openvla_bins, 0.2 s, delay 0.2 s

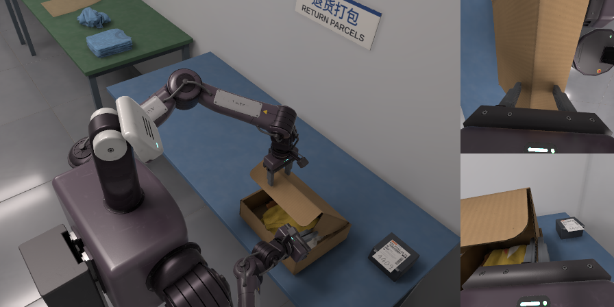R 269 259 1252, 79 -20 58, 56 62 -55, 3. L 166 79 1304, 4 68 73, -80 46 -38, 66. Base. Camera 2042, 4 -71 -70

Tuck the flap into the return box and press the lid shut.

128 128 128 128 128 128 12 131 129 131 128 128 128 151 128 128 128
